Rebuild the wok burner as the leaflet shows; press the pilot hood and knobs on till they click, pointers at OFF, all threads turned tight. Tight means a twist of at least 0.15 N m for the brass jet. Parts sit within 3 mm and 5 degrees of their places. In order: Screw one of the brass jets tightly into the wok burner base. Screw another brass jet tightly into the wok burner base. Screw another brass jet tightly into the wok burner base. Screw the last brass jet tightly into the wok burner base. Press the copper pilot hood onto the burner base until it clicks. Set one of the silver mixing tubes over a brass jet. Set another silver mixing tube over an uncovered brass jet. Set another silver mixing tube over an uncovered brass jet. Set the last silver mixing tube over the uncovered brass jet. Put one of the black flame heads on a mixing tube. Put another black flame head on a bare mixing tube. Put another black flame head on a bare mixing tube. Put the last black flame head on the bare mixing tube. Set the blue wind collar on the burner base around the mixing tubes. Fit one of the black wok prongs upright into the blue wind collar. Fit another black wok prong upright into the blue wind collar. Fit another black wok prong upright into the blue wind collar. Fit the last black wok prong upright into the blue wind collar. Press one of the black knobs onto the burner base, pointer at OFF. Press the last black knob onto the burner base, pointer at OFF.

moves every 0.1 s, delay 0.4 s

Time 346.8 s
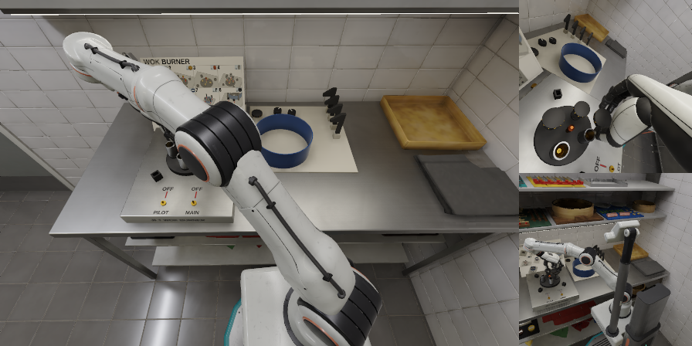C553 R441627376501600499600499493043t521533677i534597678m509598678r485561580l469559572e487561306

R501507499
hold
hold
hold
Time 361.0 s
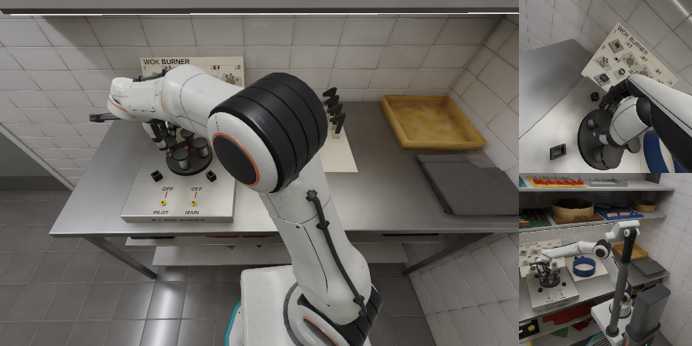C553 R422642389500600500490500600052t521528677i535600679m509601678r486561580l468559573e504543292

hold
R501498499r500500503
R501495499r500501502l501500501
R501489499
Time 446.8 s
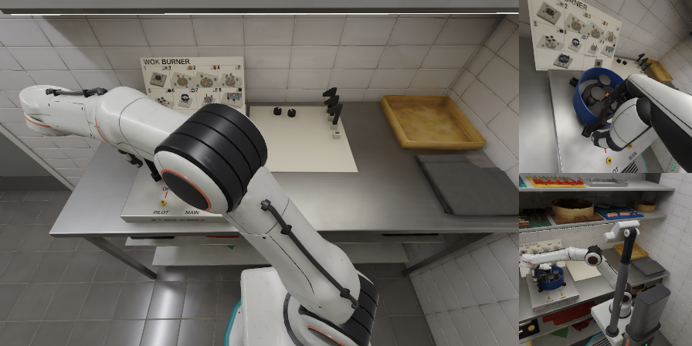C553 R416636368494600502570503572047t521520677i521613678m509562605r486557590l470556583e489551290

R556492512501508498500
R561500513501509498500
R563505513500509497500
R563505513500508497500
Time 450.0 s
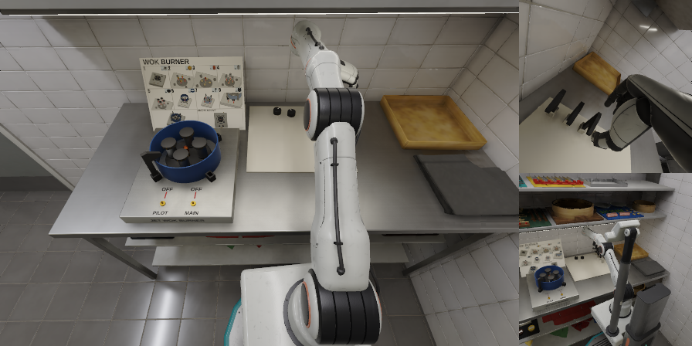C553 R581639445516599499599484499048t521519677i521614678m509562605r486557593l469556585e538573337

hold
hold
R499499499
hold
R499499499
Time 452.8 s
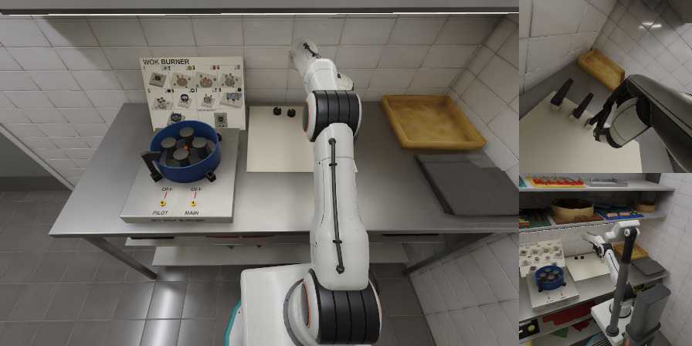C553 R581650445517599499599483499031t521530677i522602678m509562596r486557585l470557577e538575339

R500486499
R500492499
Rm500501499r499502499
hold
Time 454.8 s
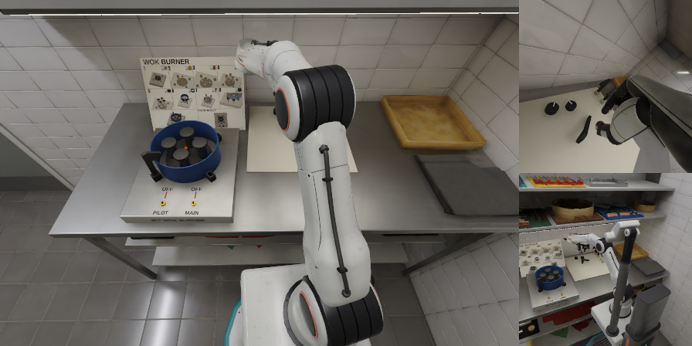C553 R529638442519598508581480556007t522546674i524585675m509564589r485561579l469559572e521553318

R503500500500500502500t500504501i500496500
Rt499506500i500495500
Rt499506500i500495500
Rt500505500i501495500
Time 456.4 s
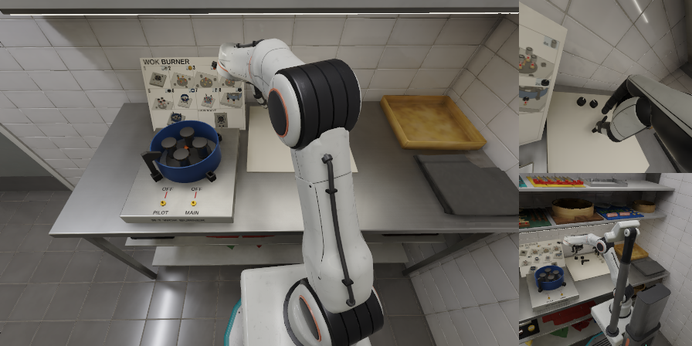C553 R512636439516598511563481575013t521542677i521592678m509562606r486557594l470555585e520548311

R529499499500503503500
R520498499500502502500
R510498499
hold
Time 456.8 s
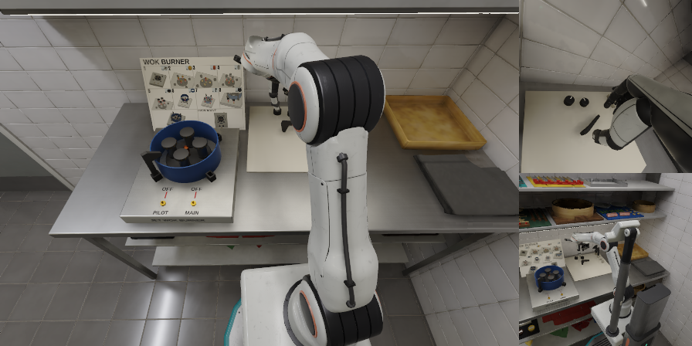C553 R528637439510599508568488573041t521523677i521610678m509562606r486557594l470555585e526546310

hold
hold
Rt500498500i501503500m499500502
Rt500488502i503514502m498503521
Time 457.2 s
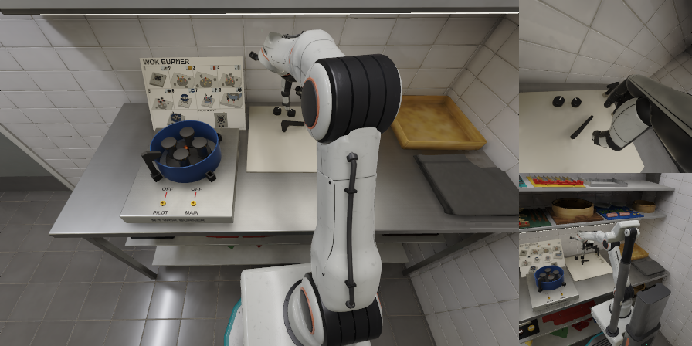C553 R537636439506600507570491571043t521522677i521611678m509562606r486557594l470555585e530545310

Rt500477501i506527501m498523551
Rt500472499i509526499m500568564
Rt500477497i507519497m501579544
Rt500485497i506511497m502550515
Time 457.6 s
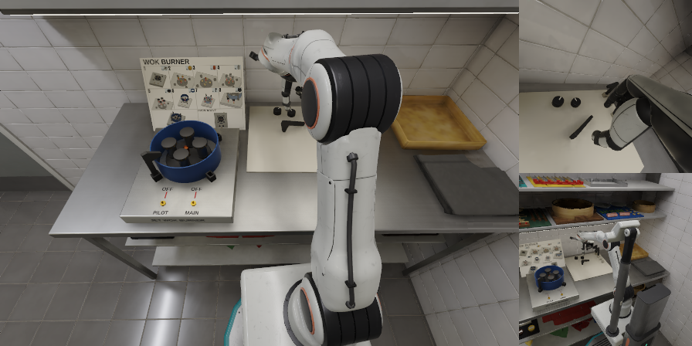C553 R537636439507600507570490571044t521522677i522612678m509561606r486557594l470555585e530545310

Rm501525501
hold
Rt500499500i500501500
hold
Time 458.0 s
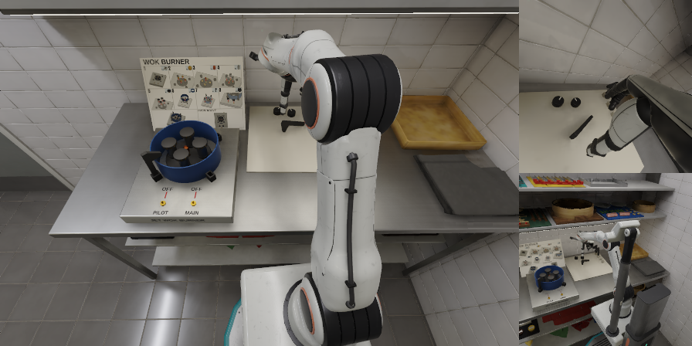C553 R537637439507600507570490571121t521491677i531643678m508624677r486557594l470555585e530545310

hold
hold
hold
hold
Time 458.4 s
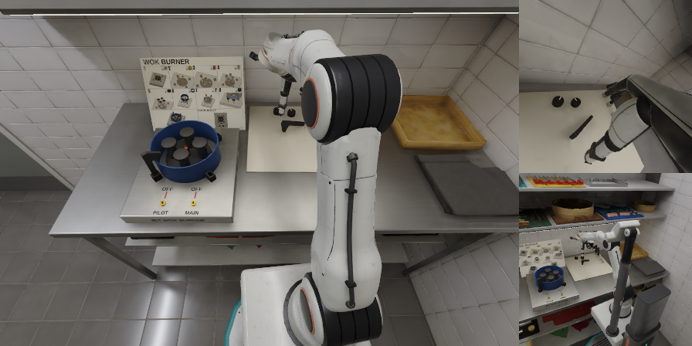C553 R537636439507600507570490571136t521484675i534649677m509649678r486557594l470555585e530545310

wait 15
R500499499499499500500t500509502i500492502m500496500
R500500499498498499500t500515502i500486502m500490500
R499500500498496498500t500515501i500486501m500488500
R497501500497494497500t500510500i500491500m500488500
R496501499496492496500t500509499i500491499m500488500
R496502499495491495500t500511500i500491500m500488500
R495502500494489493500t500512500i500490500m500488500
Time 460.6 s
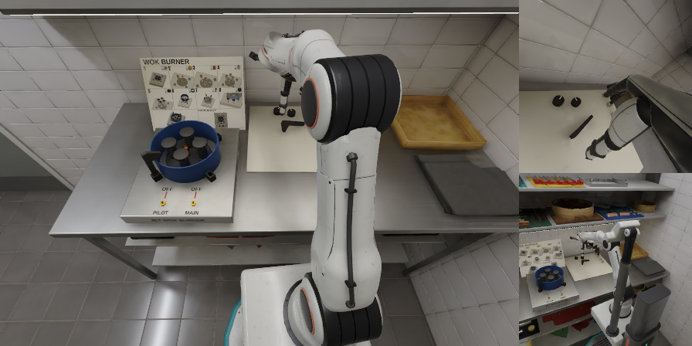C553 R537637439507600506569491572128t521493677i533640679m509644678r486557594l470555585e530546310

R494503500494487492500t500511500i500489500m500488500
R493503499494486492500t500509500i500490500m500488500
R493503499494487492500t500509500i500489500m500488500
R493503499495487492500t500509500i500488500m500488500
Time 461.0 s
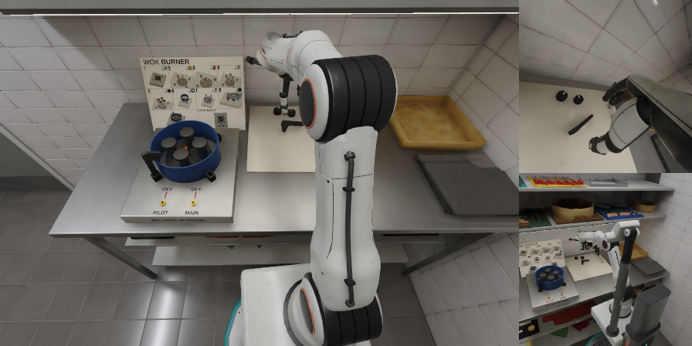C553 R536637439513599501560492580098t521508677i533626678m509627678r486557594l470555585e529546311

R494504499496487491500t500509500i500488500m500488500
R494503498496486491500t500509500i500487500m500488500
R493504497496486491500t500510500i500494500m500494500
R493504497497487490500t500509500i500494500m500495500
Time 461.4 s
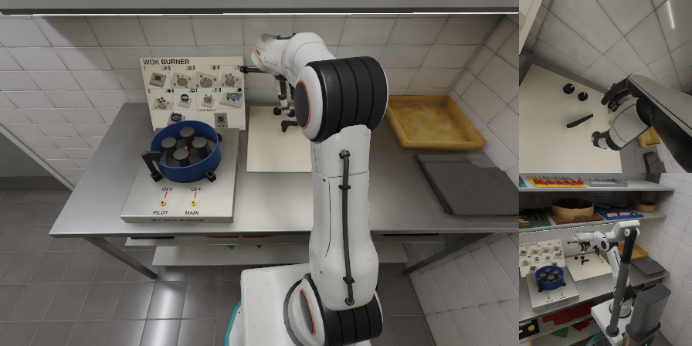C553 R533639439526597495541494591070t521521677i533612678m509612678r486557594l470555585e527548313

R493504498498487490500t500506499i500494499m500495499r500500499l500500499
R493504497498487490500t500501500i500498500m500498500r501500500l501500500
R494503497499487490500t500503499i500498499m500498499r500500499
R494504496499487491500t501512497i499495498m500495498r500501497l500501498
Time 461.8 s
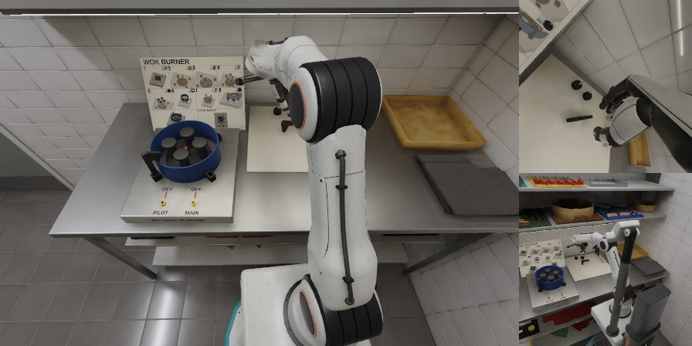C553 R531641439540592495521496598043t521533677i533597679m509597678r486557594l470555585e526548313

R494504496499487491500t500501500i500501500m500501500r499500500l500500501
R494504496500487490500l500500501
R494505496501487490500
R495505496502487490500r500500501
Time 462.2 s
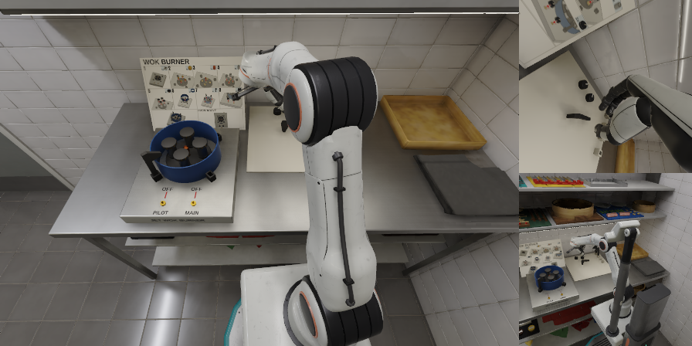C553 R529642438555584502500497600034t521538676i533593678m509594678r486557593l470555584e524547311

R496505496502487490500
R496506496502488491500
R496508496502490493500
R498513496502493495500
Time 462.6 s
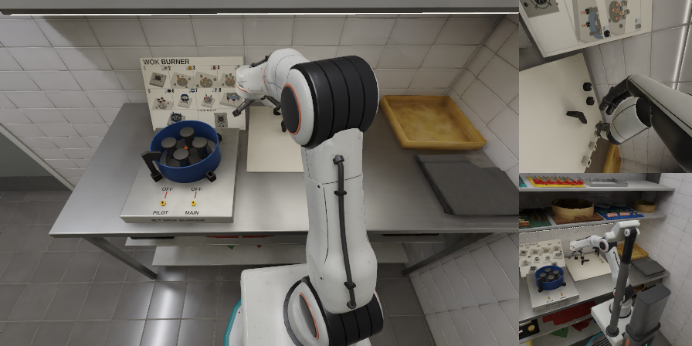C553 R526644438565575514480499598033t521540676i533594678m509594678r486557593l470556585e523546309

R499516497501495497500
R500516498
R501512499501499499500
R501509499
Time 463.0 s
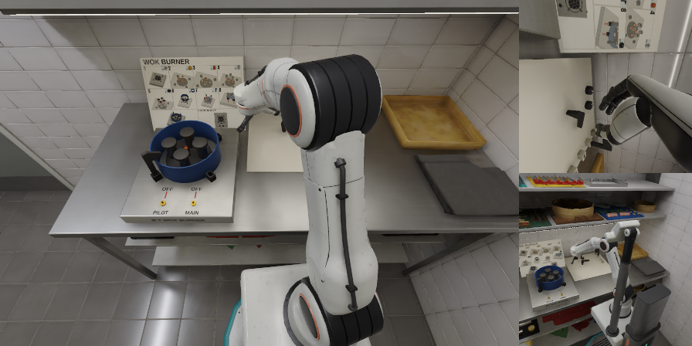C553 R525646437571564529462500593034t521539676i533594678m509594678r486557594l470556585e523545307

R501507499
hold
hold
hold
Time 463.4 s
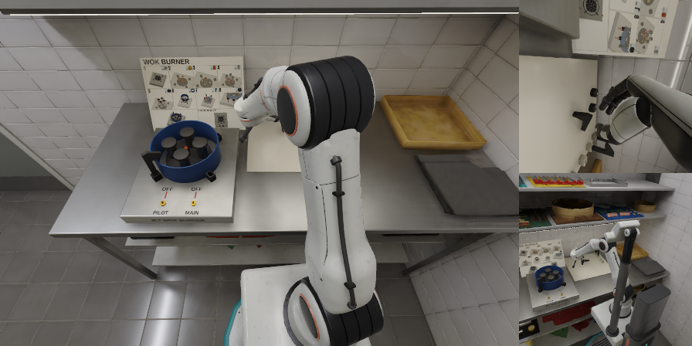C553 R524653437572562533458500591034t521539676i533594678m509594678r486557594l470556585e522546309

hold
hold
hold
R501499499
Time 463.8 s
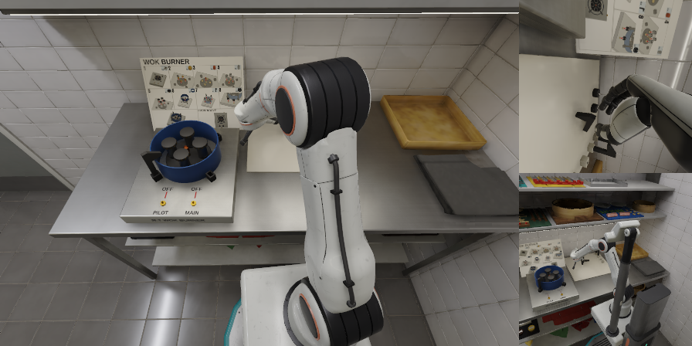C553 R524655437572561533458500591034t521539676i533594678m509594678r486557594l470556585e521547310

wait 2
R503504500t500504500i500495500m500496500
R505509501
R506512501500499500500t500504500i500495500m500496500
R506513501i500499500m500499500
R507514501t501512497i499494498m500495498r500500497l500500497
R507514502t500501500i500499500m501500500r501500500l501500500
R506512502t500507498i500496499m500496499r500500498l501500498
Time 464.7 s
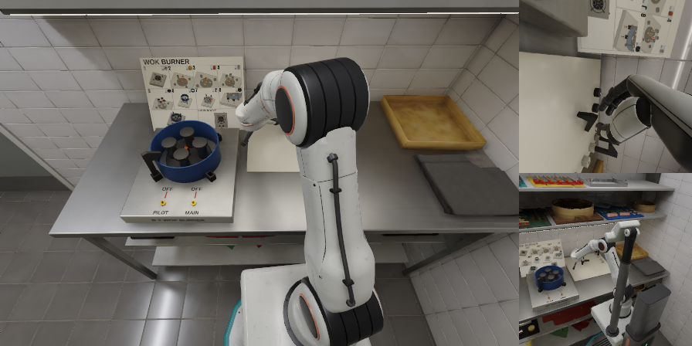C553 R525657437572561533458500591027t522542676i533590678m509591678r486557594l470556585e521548312

R505510501500499500500t501512496i499493498m500493498r500500496l501501496
R503505500t499496501i500502501m500500501r500500501l500500501
Rt499490503i501505502r500500503
Rt500489503i501506501m500505502l500500503
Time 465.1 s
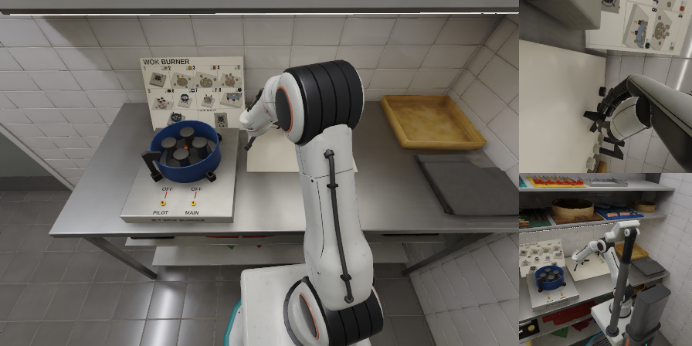C553 R528663438571561533457500590015t522550675i533585677m509588677r486557592l470556583e522550315

Rt500496501i501502500m500502500l500500501
Rt500502500i500499500m500499500
Rt500507500i500495500m500495500
Ri500495500
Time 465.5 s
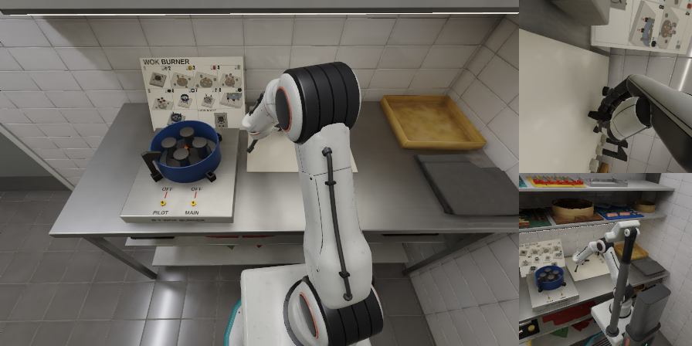C553 R529666439571561534457501590018t521547676i533587678m509587677r486557593l470556584e522551317

Rt500505500i500494500m500495500
Rt500505500i500495500m500495500
Rt500505500i500494500m500495500
Rt500501500i500498500m500499500
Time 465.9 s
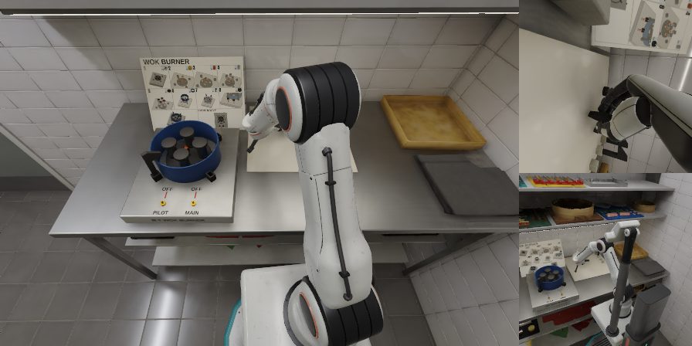C553 R529666439571561534457501590019t521546677i534587678m509587678r486557594l470556585e522551317

Rt501509497i499496498m500497498r500500499l500500499
Rt502517494i498493497m499493496r500500496l501500496
Rt502521492i498490496m499491495l501501496
Ri498490496r500500496l501501496
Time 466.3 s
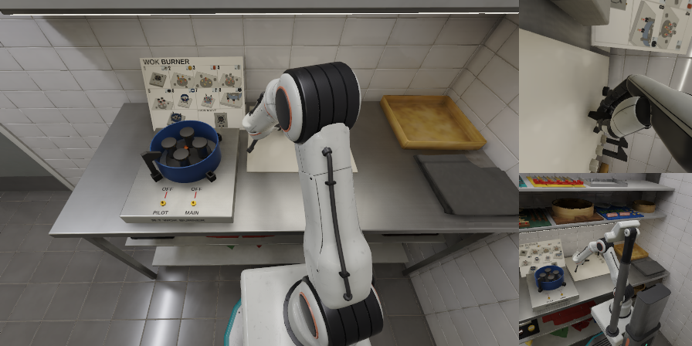C553 R529666439571561534456500590009t521551677i534581679m509581679r486557594l470556585e522551317

Rt502520493i498489496m500490496r500500496l501501496
Rr500500496
Rr500501496l500501497
Rm499491496r500501496l500501497
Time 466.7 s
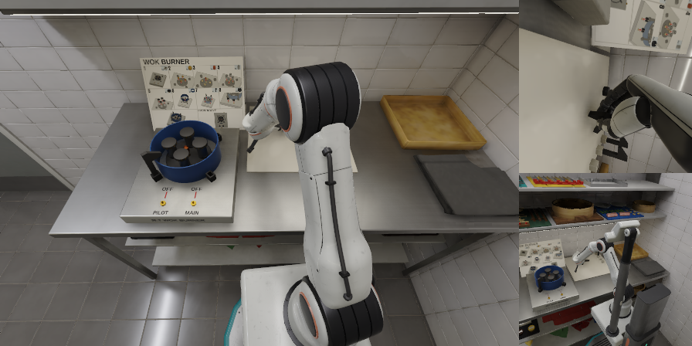C553 R529666439571561534457500590007t521553676i534581678m509581678r486557590l470556581e522551317

hold
R501497499499500502500r499501497l500501497
R502493499498500505500
R503489500496500508500r499502498l500501498
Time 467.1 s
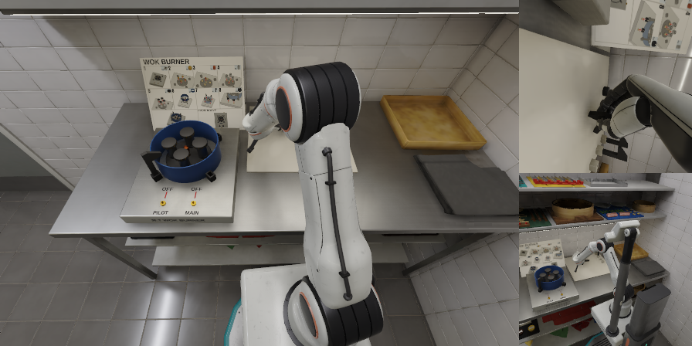C553 R529666439571561534457500590007t522553676i534580678m509580678r486557585l470557576e522551317

R503486500495500510500
R503485500495501511500
R502485500495501512500r500502499
R502486501495501511500
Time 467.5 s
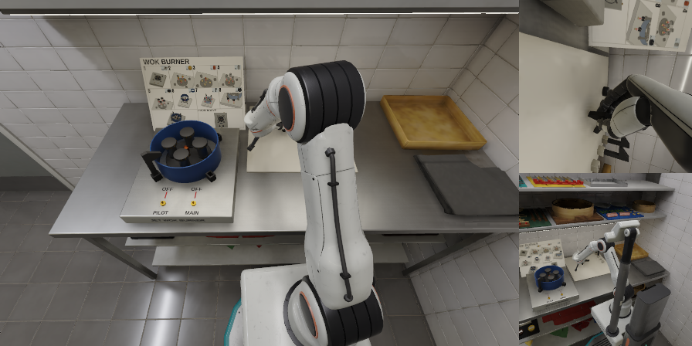C553 R529665439568565533456501590007t522553676i534580678m509580678r486558581l469559573e523551316

R502488501496501510500
R503490500496501509500
R503491500496501508500
R503491500497502507500
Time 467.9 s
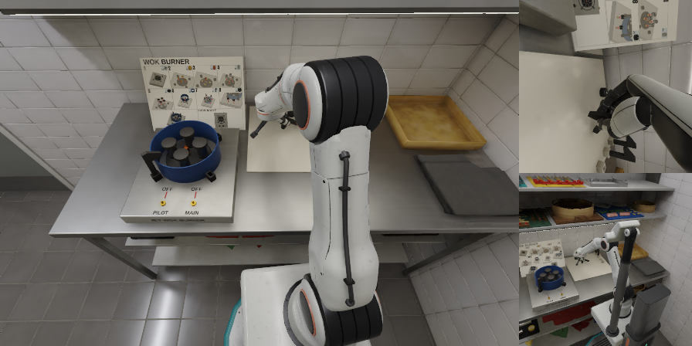C553 R529660439557578526457501590007t522553676i534580678m509580678r486560580l469559572e527547312

R502491500497502507500
R502491500497502508500
R502490501497502509500
R502490500496503510500
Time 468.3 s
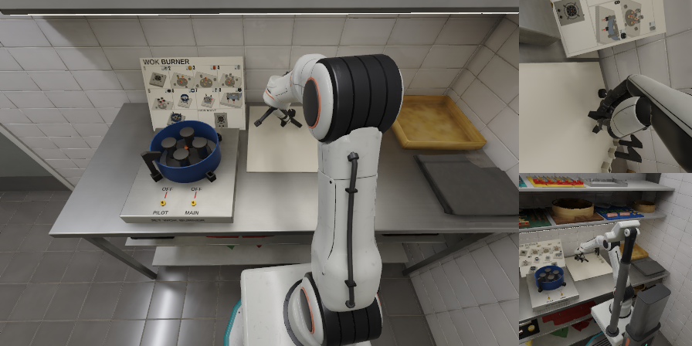C553 R529657439547586521459501591007t522553676i534580678m509581678r486561580l469559572e530546310

R503490500495504511500
R504489501495506513500
R505488501495507515500
R505487501495508517500
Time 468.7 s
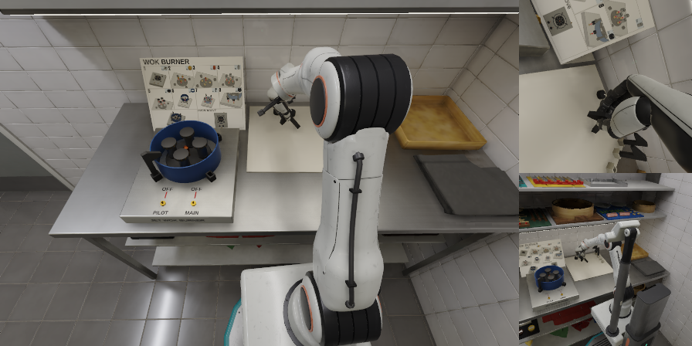C553 R529654439536592515461500592007t522553676i534580678m509581678r486561580l469559572e532545310

R505487501495509518500
R505487501496510518500
R505489500496511517500
R505491499497511516500
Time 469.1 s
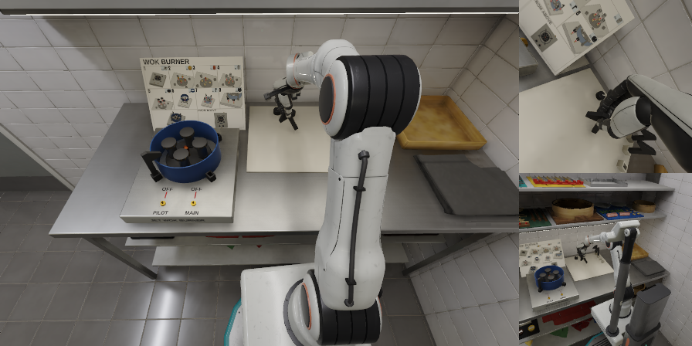C553 R530650440518598505470501595007t522553676i534580678m509581678r486561580l469559572e536546311

R505491499498512516500
R505492499499510514500
R504494499500507510500
R502496499500505505500
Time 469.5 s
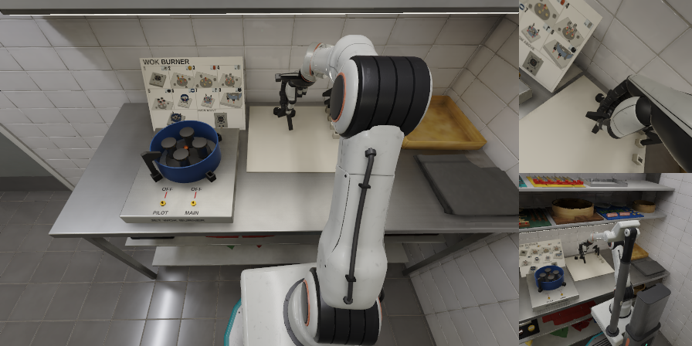C553 R530645440492600498485501599007t522553676i534580678m509581678r486561580l469559572e540546312

hold
hold
hold
hold
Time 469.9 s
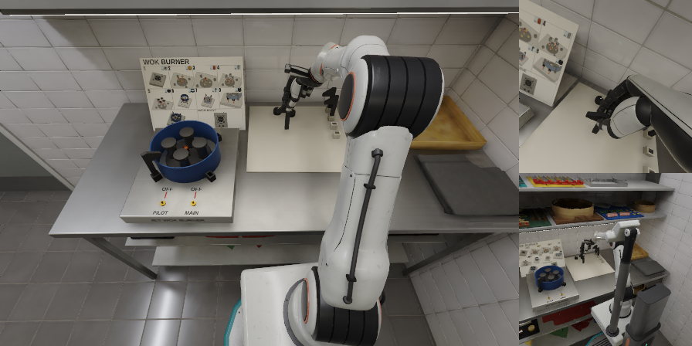C553 R531643440474597499498500600007t521553676i534580678m509581678r486561580l469559572e543546311

hold
R499499498
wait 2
R500497499
R498493497t502523492i497488496m499488494
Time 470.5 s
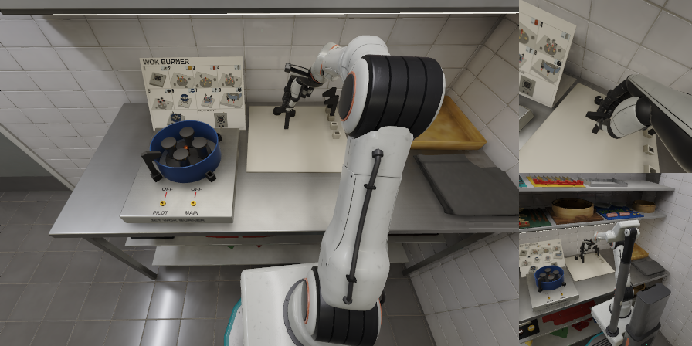C553 R531643440474596499499500600007t521553676i534580678m509581678r486561580l469559572e543546311

R494488493499502501500t503524491i497487495
R483485483498505501500
R471485473498508501500
R464484467498510501500
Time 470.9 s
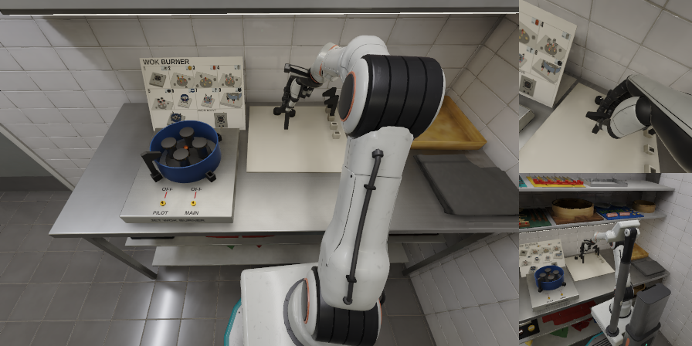C553 R530643440474596499499500600007t521553676i534580678m509581678r486561580l469559572e543546311

R463484466497510501500
R463485466497509500500
R463486465498508499500
R460485462498506498500
